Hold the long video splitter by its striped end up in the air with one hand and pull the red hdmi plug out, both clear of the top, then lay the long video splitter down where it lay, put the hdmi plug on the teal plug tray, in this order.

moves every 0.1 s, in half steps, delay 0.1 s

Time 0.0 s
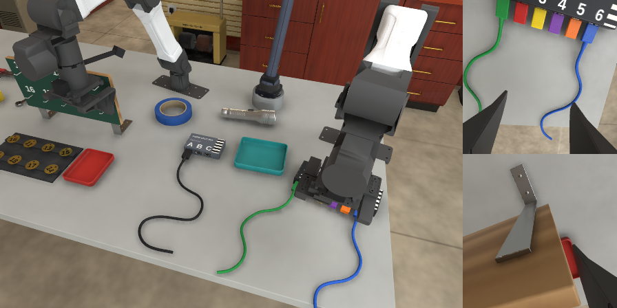C544 R420626419499600500589501455075 L553625350500600500589500454075

hold
R499496496 L504502502500494500500
R498490488496500501500 L511504507503486500500
R494476477491500505500 L522508515504468502500
R488460466488500507500 L536514523507450502500
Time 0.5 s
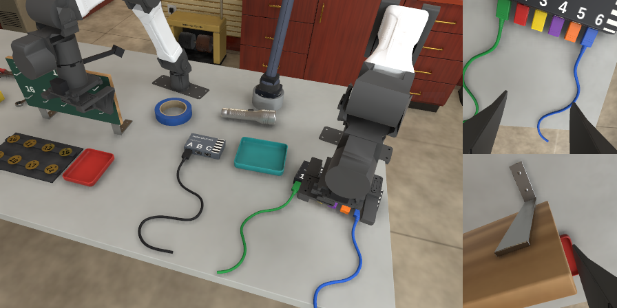C544 R420625418498600499589501455075 L555625351500600501591501459075

R491440456480500511500 L547516527510438503500
R498424453473500514500 L552518530510430503500
R521422450468500515500 L553518532511426504500
R552430446468502515500 L553520532511426504500
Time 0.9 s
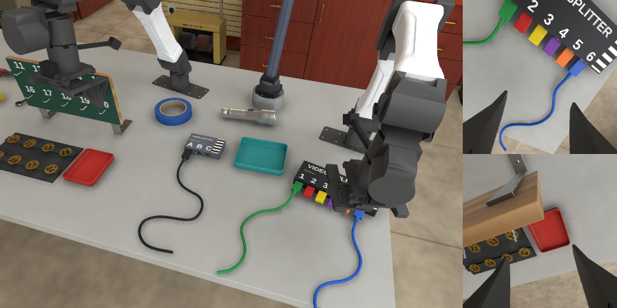C544 R419613409490598485589502455075 L563629356497600506600503499075

R584448446471502515500 L553520534511426504500
R610470448474506516500 L554520536510426503500
R626490459477508516500 L553520534511426504500
R634504470478510517500 L551520531511426504500
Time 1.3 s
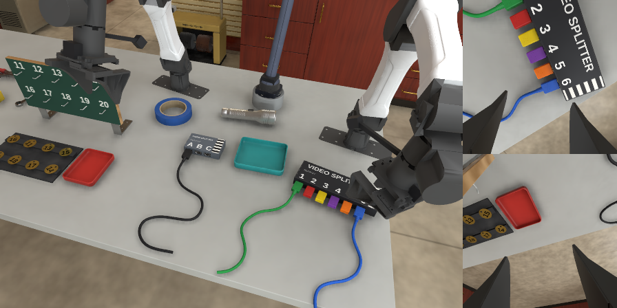C544 R435605399480593468588502453075 L574632362491599510589504546075

R629510479481512518500 L549524530511430504500
R623514484481512518500 L549528533510436503500
R600514487484510512500 L541530529507448502500
R575510491487508510500 L532528521504462502500
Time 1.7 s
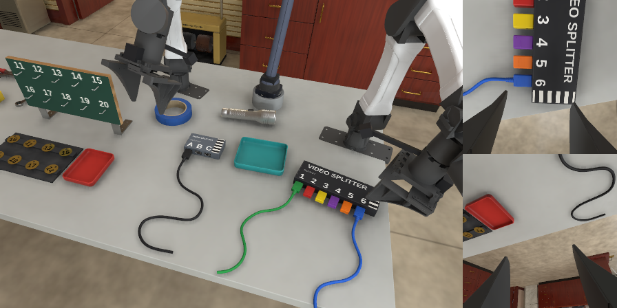C544 R459607395468585458584505446075 L583637368484598511561501579075

R546506494 L520520512504476502500
L511510507
hold
hold
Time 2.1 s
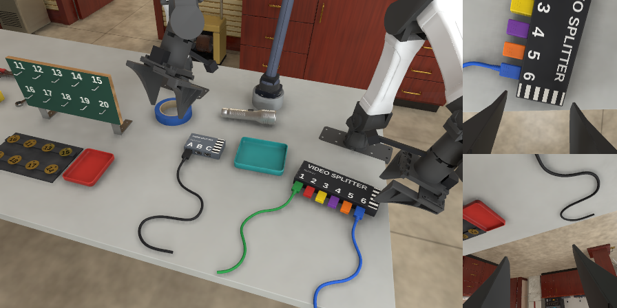C544 R467608394465582455583505444075 L587640370482598511549499587075

L499502498
L500510500
L504518502500502500500
L504528505502504499500
L504534505
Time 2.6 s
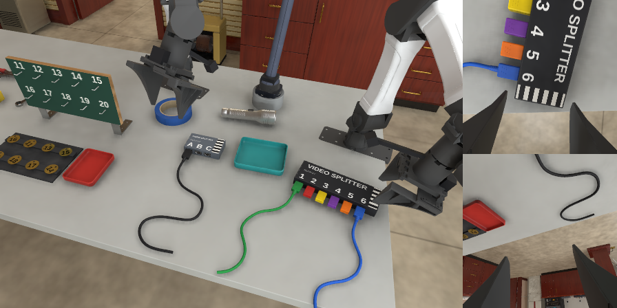C544 R467608394465582455583505444075 L587643370482598511550499587075

L504538502500502497500
L503536500
L500536500
L496536501
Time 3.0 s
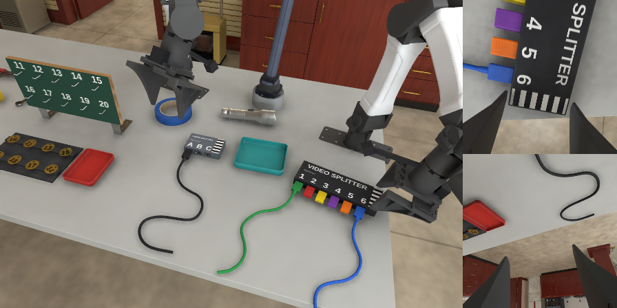C544 R467608394465582455583505444075 L587649371484598511551498586075

L497530502
L495522504
hold
hold
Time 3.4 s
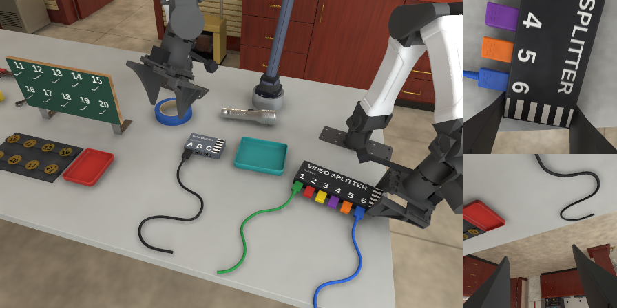C544 R467608394465582455583505444075 L587654371484598511551498586075

hold
L500502500501500502460
L500502500500500500460
L497502500500500500490
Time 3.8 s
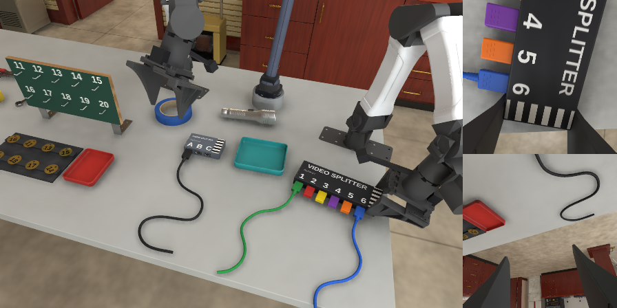C544 R467608394465582455583505444075 L587654371484598512551498586070

L500502500500500500490
R502500499498500501460 L500500500500500500490
R515500496497500500460
R533502494493502498460 L497498500
R568504489488502494472 L497490500499500496500
